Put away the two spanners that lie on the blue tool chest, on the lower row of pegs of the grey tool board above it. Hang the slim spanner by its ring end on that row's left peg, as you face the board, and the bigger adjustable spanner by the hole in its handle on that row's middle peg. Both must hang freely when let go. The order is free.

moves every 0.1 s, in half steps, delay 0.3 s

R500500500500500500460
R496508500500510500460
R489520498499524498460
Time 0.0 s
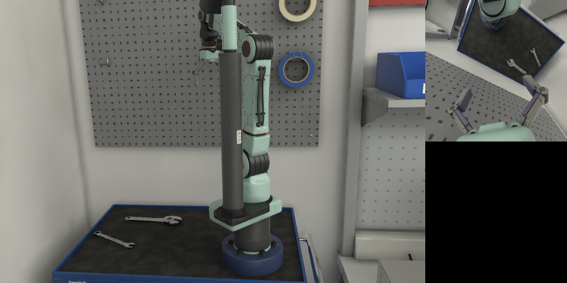C514 R496530545500600500421500438092e526503489

R478540498499544498460
R467558497502560499463
R456576497503572501500
R446590499503576501500
R439604502503578503500
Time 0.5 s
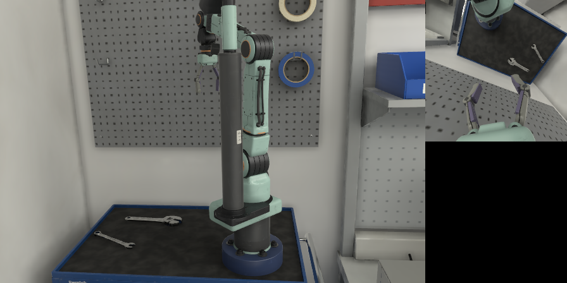C514 R494534545501600500413500451050e525503488

R433614504503578503500
R430618507503576503500
R426622508501572504500
R426622513501570502500
R424622514500568500500
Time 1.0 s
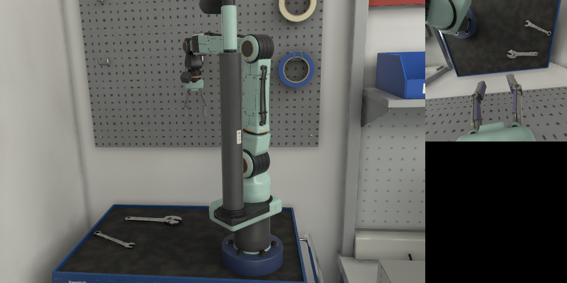C514 R483554545500600502400500503043e525503491

R423622518499568498500
R424622520499568498500
R426622524500568496500
R426620525500568494500
R425622528501570491500
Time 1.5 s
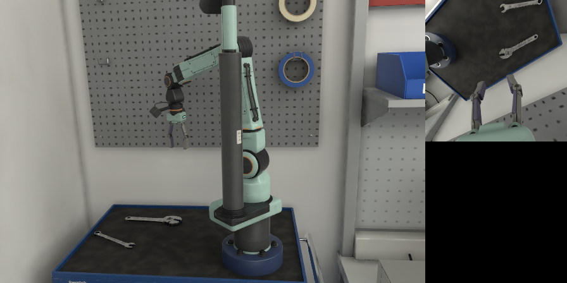C514 R467578548502600502413501550043e514504501

R426622530500572489500
R428620531501574487500
R430618530501576487500
R435614531505576485500
R441608531505576485500
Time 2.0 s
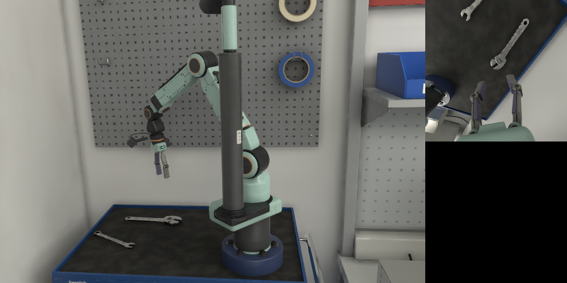C514 R452603553509600500447505585043e492513515

R448598528508574486500
R458586524508570488500
R468576518509558490500
R478566515508542493500
R486548509505526496500
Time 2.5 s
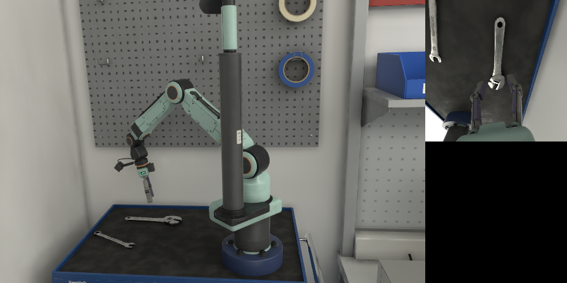C514 R440625559519598496498504600043e474532528

R493528505
hold
hold
hold
R500502500
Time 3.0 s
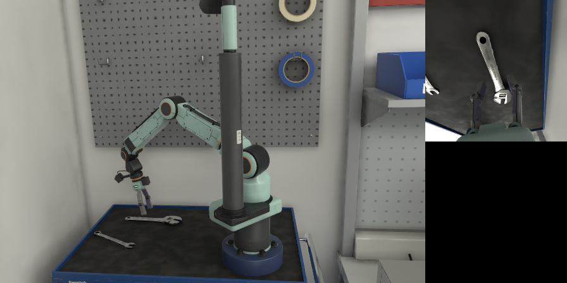C514 R436636561522597495523500597043e468545533

R506516498499500498500
R511532494498500494500
R512540493499500492500
R509538495499500492500
R505530496500500494500
R501520497498502494500
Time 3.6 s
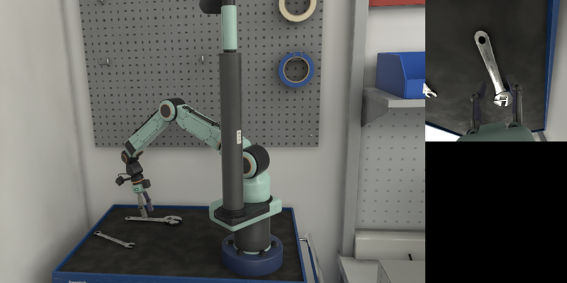C514 R437639561523597494523500597043e468546533

R500512500
hold
R500502500500500500500
R500500500500500500460
R500500500500500500460
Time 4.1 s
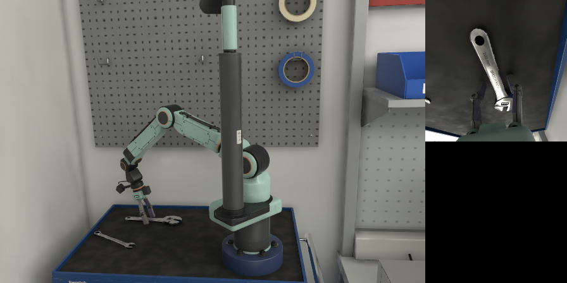C514 R438644560527596493524500597043e465551534

R500500500500500500460
R502502499500498500490
R502504499500500500490
R502504499500500500490
R502504499500500500490
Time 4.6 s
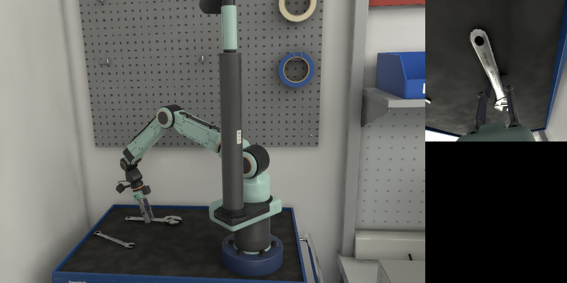C514 R438644560527596494524500597021e465551534

hold
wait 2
R503484497
R504462492498496501500
R505432485498476505500
R507414478495454508500
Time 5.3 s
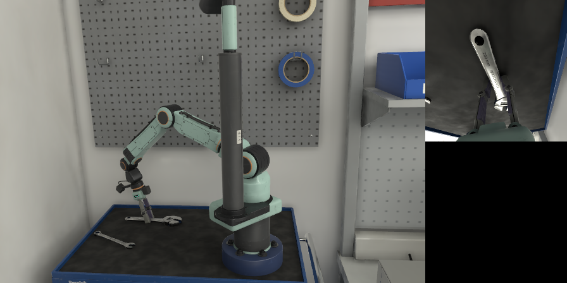C514 R438644560527596494524500597021e465551533

R510414475495434510500
R510422475495426510500
R512428476499422509500e521428437
R514430475502422506500
R516428475508422504500
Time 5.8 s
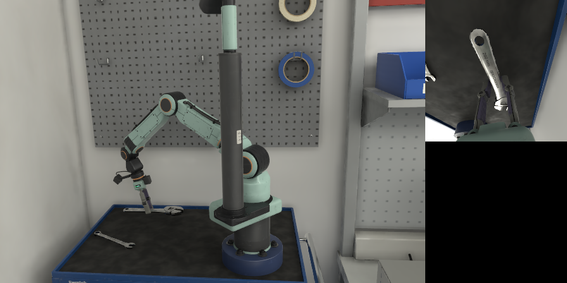C514 R439632557524597497504502600021e469539529

R518426474509422501500
R521422475512422498500
R522420474513422495500
R525416476514422493500
R525414476514422491500
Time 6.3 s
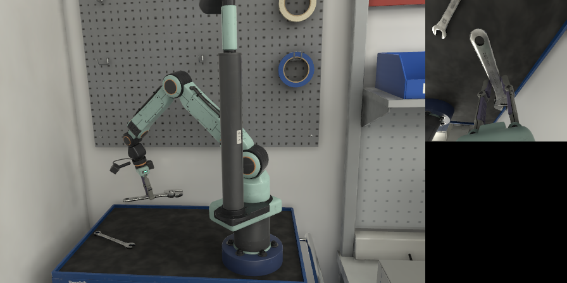C514 R442618552517598511450499587021e474525515

R528410477515422488500
R530408476514422486500
R531404475513424484500
R534402477511424483500
R534400477510424481500
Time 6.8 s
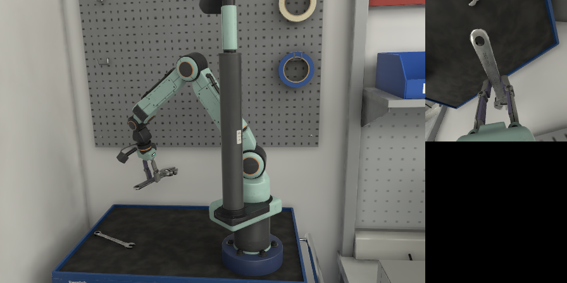C514 R447601547510595528412496547021e486513502

R537398478507422480500
R537396480507422480500
R538394482507422480500
R539392483506424481500
R539392483503424480500
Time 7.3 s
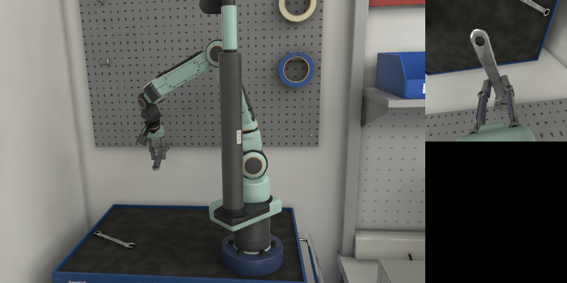C514 R454581542502592539400505495021e506505496

R539392485503424480500
R537394486503422480500
R536394489504422482500
R536396489504422483500
R535398491505422485500
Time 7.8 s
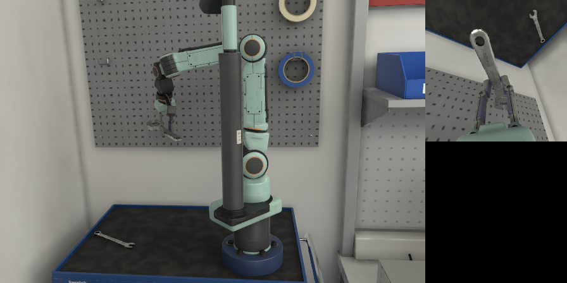C514 R462559539492591540419518444021e525503497

R534402494506420487500
R533406496508420486500
R531408497510422488500
R530414500515422488500
R526418501517422489500
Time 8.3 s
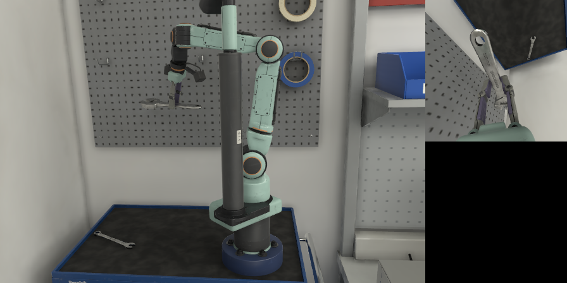C514 R470539537482592536462527411021e534504495

R523426504522422490500
R521430505524426491500
R520438507526430490500
R518442508527438492500
R513450512523450493500
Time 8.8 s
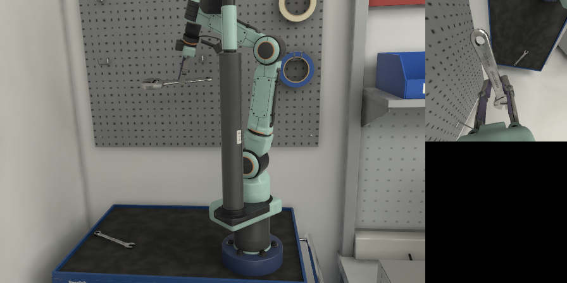C514 R476521537471591531517537408021e532504487

R509458514519464495500
R504474511512478498500
R503486507
hold
hold
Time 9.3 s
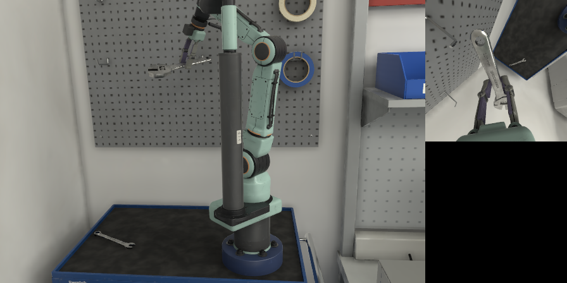C514 R479510538463587532553548431021e532505484

hold
R494494507499502503500
R486488514495506504500
R476482522494508507500
R472480528493510509500
R471480532493510509500
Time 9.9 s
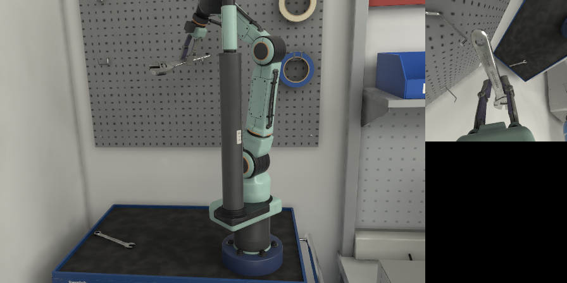C514 R479508540462586533557550435021e531505484

R471484532495510508500
R476490528496508508500
R482498522498506505500
R491504516
R496512512
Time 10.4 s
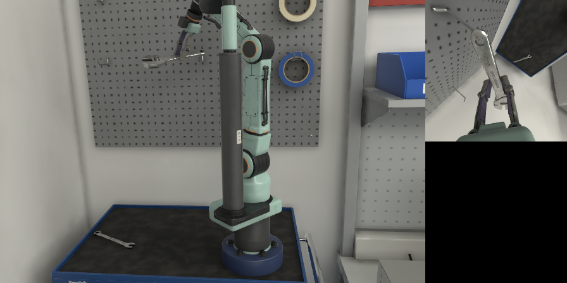C514 R474505545459586531550549429021e525503490

R500516511
R501520508502500499500
R504526505511494494500
R506532500522488485500
R509536496530482478500
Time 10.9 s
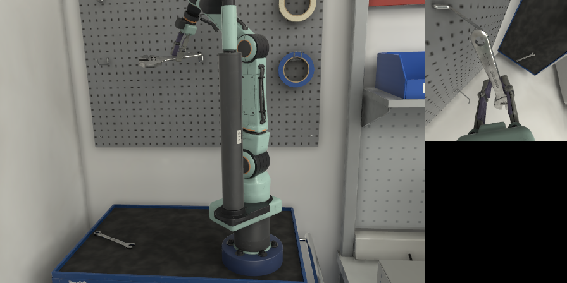C514 R472506549458585531547550427021e523503494

R511538496533480475500
R512536498535480474500
R513536500534482472500
R513534501534484472500e530506484
R514532503534484470500e526506488
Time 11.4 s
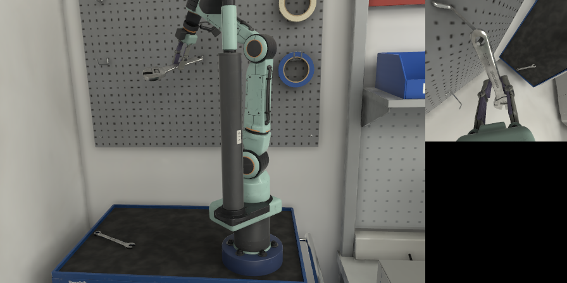C514 R473513549464584540558554439021e528503492

R515530505534486470500
R515530507533486468500
R516530509533488468500
R517528511533488468500
R518526515532490467500
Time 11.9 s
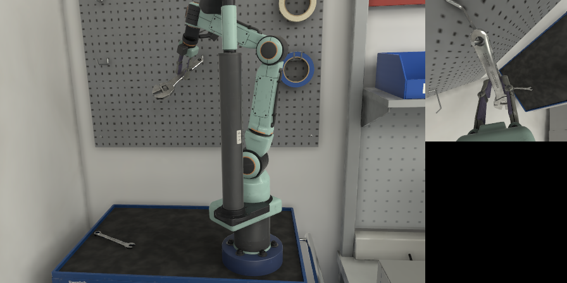C514 R476520550475578557575553460021e535505488

R519524516532492467500
R520522518532494467500
R520520520532494467500
R521518522532496465500
R522516524532496465500
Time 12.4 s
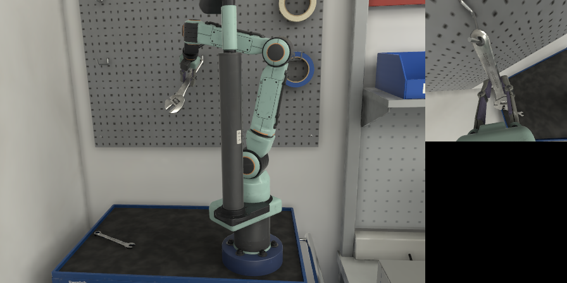C514 R479526552487567573588541477021e537505486

R521516528532500465500
R523514532532500465500
R523512534532502465500
R523510534530504465500
R521508533524504472500
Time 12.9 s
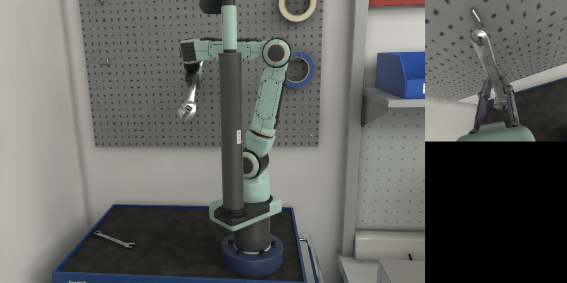C514 R483530557500551586597522487021e537505484

R513506529516504481500
R510504520509502490500
R504502511
hold
hold
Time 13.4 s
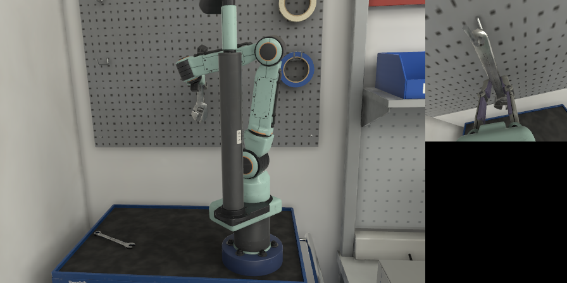C514 R488532564511532594599503488021e532504485

hold
R500500500499500498521
hold
hold
hold
hold
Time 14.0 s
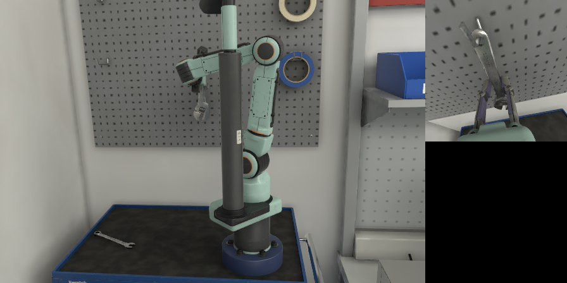C514 R488533565512530595599501487021e532504486

hold
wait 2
R499500485
R496502472
R486514463494498500500
R478530463485496499500
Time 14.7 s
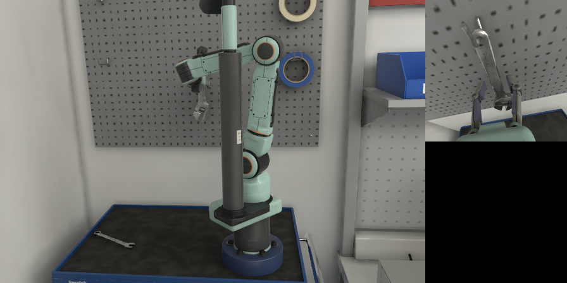C514 R488533565512531594599500487042e532504486

R472544470472492500500
R469552473461490500500
R465554475456486502500
R463556475454482502500
R460560474455480506500
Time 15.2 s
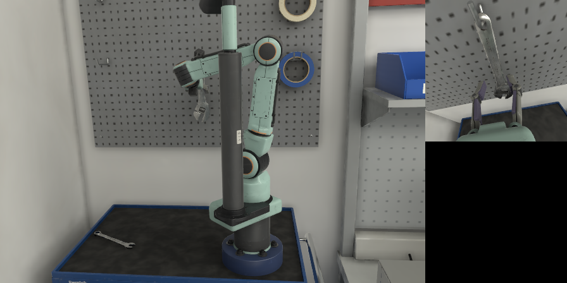C514 R485536559510537592599499489042e532504486

R459562475456478508500
R456566474457476510500
R452570473457476510500
R448574470457474512500
R444578470458472514500
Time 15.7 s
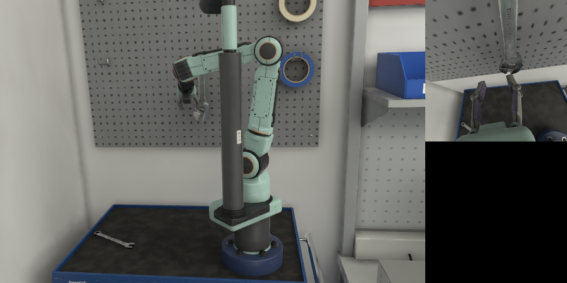C514 R478548554499563578600500501042e533504487

R439584469460470513500
R434590467462468512500
R427598463464468511500
R421606461467466510500
R417610461472466506500
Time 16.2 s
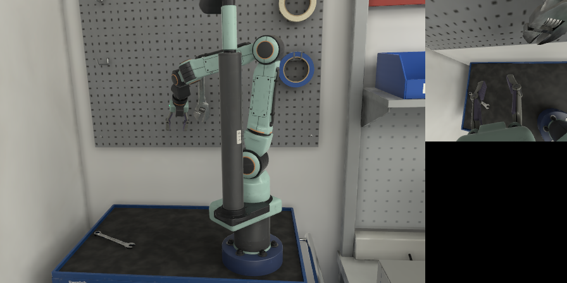C514 R467564548481582554598511518042e532504490

R417612461477466502500
R416610463482466498500
R414610464486466492500
R412612465491466488500
R413612466496466482500
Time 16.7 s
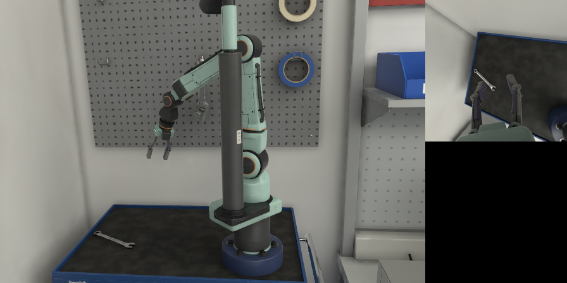C514 R451585541467590529591521537042e517503497

R413612466500466478500
R413612468504464475500
R419610471505460474500
R424606473506458476500
R436596477506458481500
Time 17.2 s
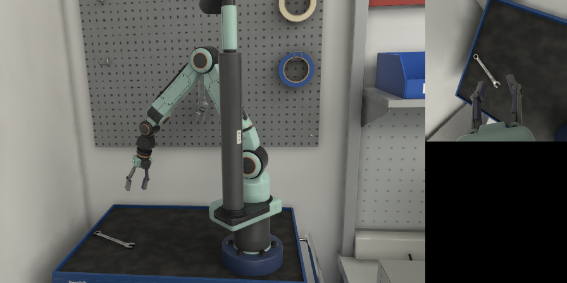C514 R434607534471595515581516556042e491511506

R446586482505462485500
R461572487503468490500
R474560493502478495500
R486540497
R493522498500494500500
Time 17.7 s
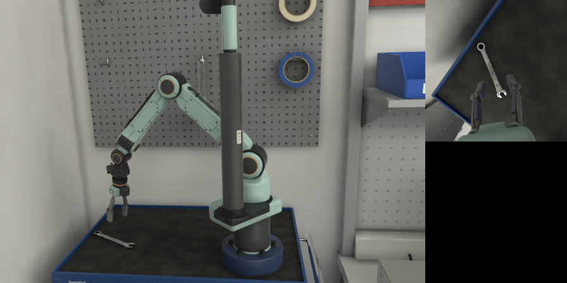C514 R419628528483598512564502577042e469527508

R498508501500498500500
hold
hold
R500516500
R499534498
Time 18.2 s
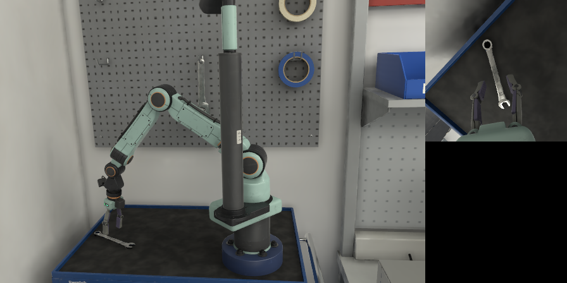C514 R415636527484598511556500583042e464534509

R499544498
R499542498
R500530500
R500520500
hold
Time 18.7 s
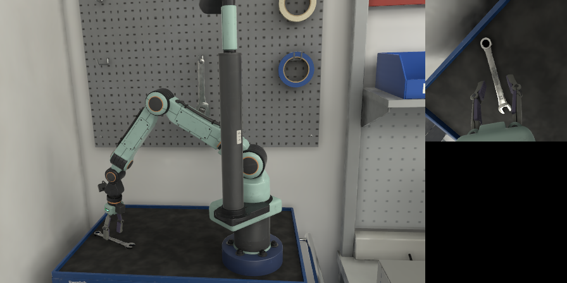C514 R415641527484598511556500583042e462536509

R500506500
hold
R500500500500500500460
R500500500500500500490
R500500500500500500490
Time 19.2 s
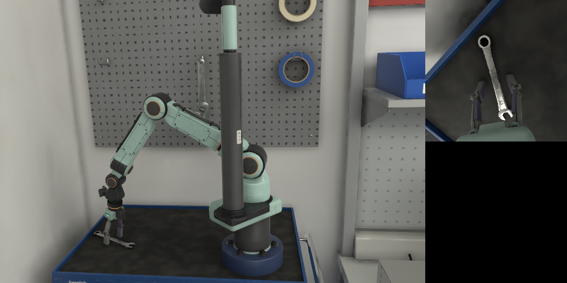C514 R415644527484598511556500583042e460539509

R502502499500500500469
hold
hold
hold
R500504500
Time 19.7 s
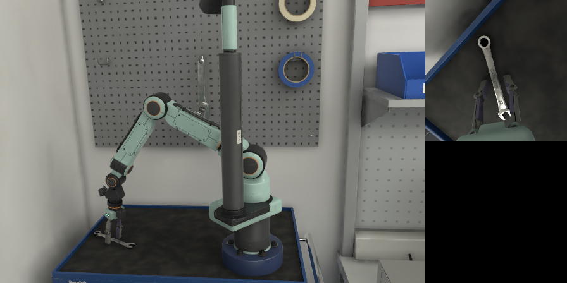C514 R415644527484598511556500583030e460539509

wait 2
R501484502
R503460503500502500500
R505420509500506500500
R509388514502512499500
R511368517501518497500
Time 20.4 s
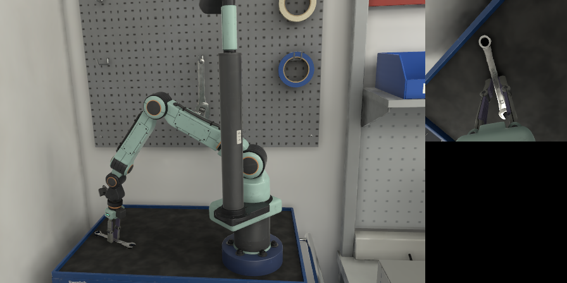C514 R416643527484598511556500583013e461539509

R514360520499522496500
R514360520498524494500
R515358522495524493500
R515360522496522491500
R514360525496522491500
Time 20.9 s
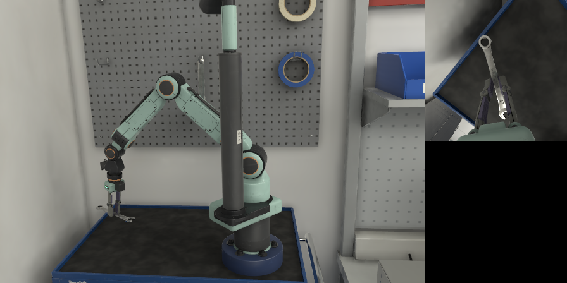C514 R418620530486598513564499577013e470526507

R513360523498520490500
R511360524499520492500
R511360524504518494500
R511360524507518497500
R508360522513518500500
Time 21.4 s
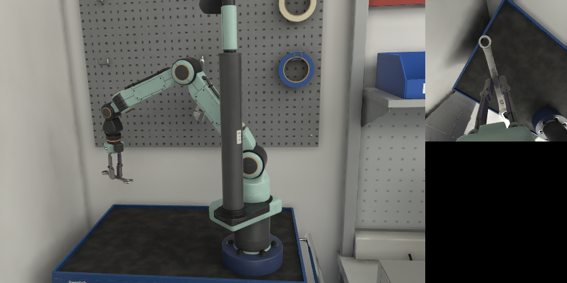C514 R421591535494599512575497566013e481516506

R507360523518518502500
R505360524524518506500
R505360524531516510500
R503362525537516512500
R502366523540514515500
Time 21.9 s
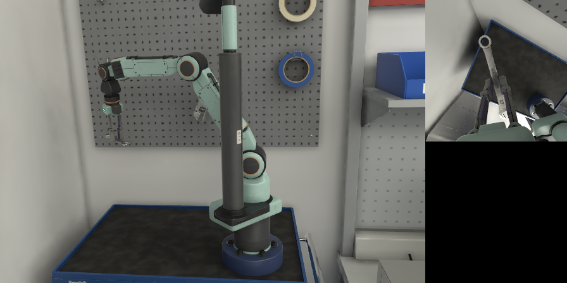C514 R422562540497598520583492555013e485513502

R500374523543514518500e495504463
R498384522545512517500
R495394521546510519500
R494404519546510519500
R492416518543510518500
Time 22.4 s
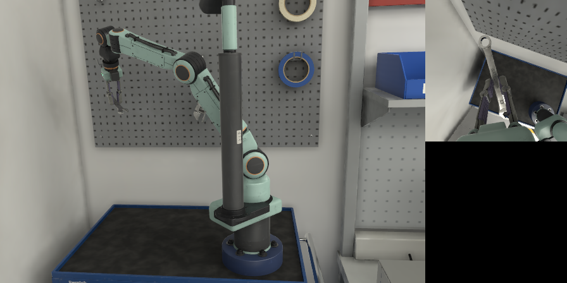C514 R423535545491589545590488543013e484514493

R492428518538510516500
R490440519530508512500
R491454516524506508500
R492470514
hold
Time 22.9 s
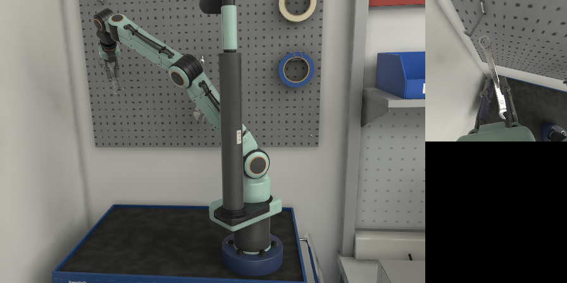C514 R422517549485570569594488532013e482515487

R499494503503500501500
R500500500
hold
hold
R500500500
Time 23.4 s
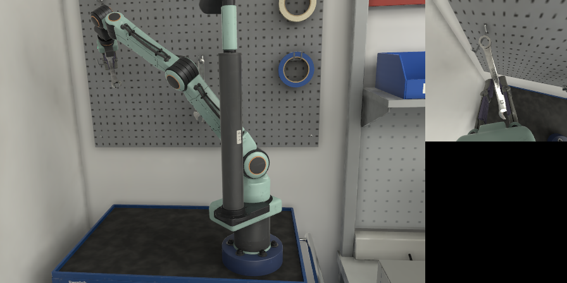C514 R421512551485564576595488530013e479517488

R491500499501502502500
R477502496501506504500
R461508493502510506500
R448512492502512506500
R447516496502512506500
R458518503502510506500
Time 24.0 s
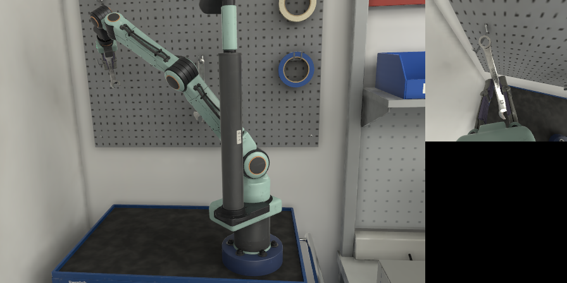C514 R419512550485563576595489529013e479518488

R475518507
R488518509
R497520510
R501520508
R499528513508504499500
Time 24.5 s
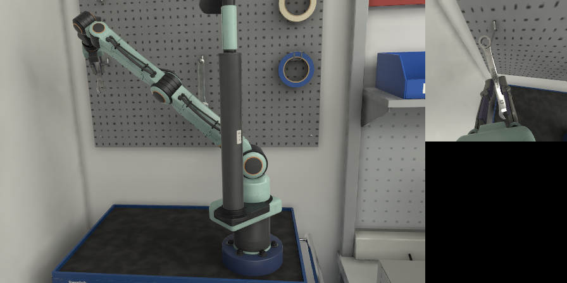C514 R410515550488561578597492521013e468527499

R496536518521510499500
R494544524533516498500
R494540524540518500500
R493534526545520500500
R491528527548520501500
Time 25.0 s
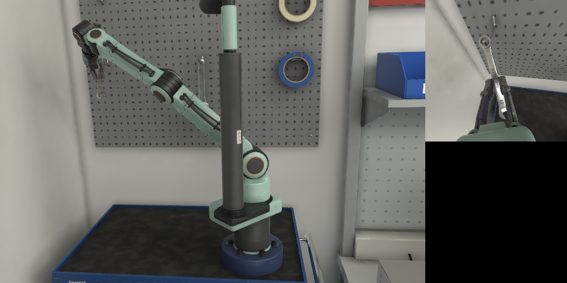C514 R410520552490559580598491519013e469525491

R492526531548520501500
R491524533548520503500
R492522537547520506500
R492518541547518506500
R493516545548516508500
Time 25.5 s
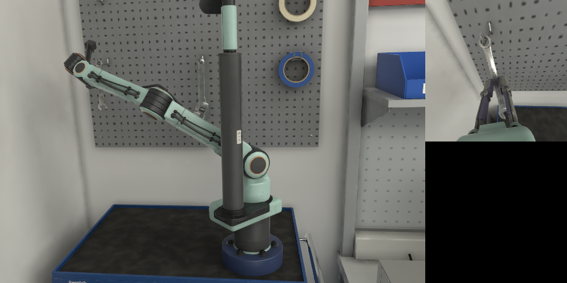C514 R408527558502532595599488502013e463535480

R492516548548516508500
R494516547543514507500
R496514542532510505500
R499510532520506503500
hold
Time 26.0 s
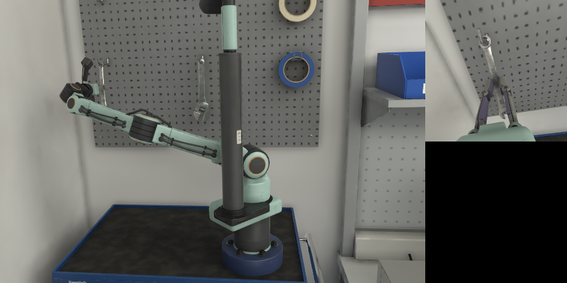C514 R407531566514499599599495486013e454551483

hold
hold
hold
R500502500498500501522
hold
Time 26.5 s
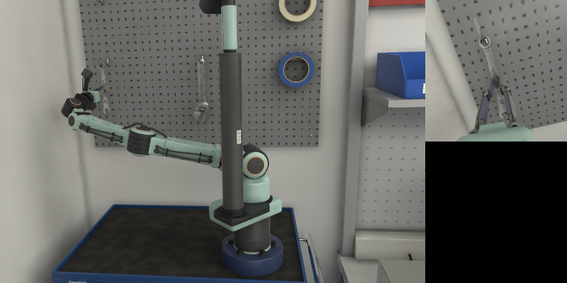C514 R406533572518484597598500481013e451559489

hold
hold
hold
hold
R499498492
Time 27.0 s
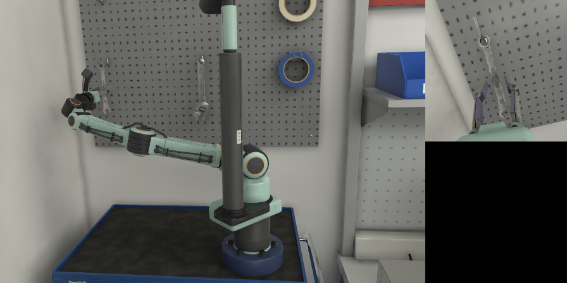C514 R406533572519485597598500481035e451559489

R499498479
R494500462503500501500
R491502448504500500500
R486504435506502500500
R483502425506502500500
R483502427506502500500
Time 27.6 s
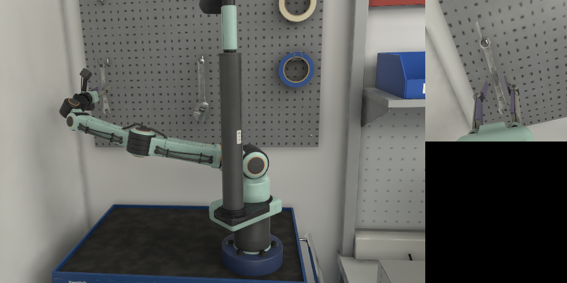C514 R406533568518484597598500481035e451559487

R485502437506502500500
R490502457
R493502475
hold
hold
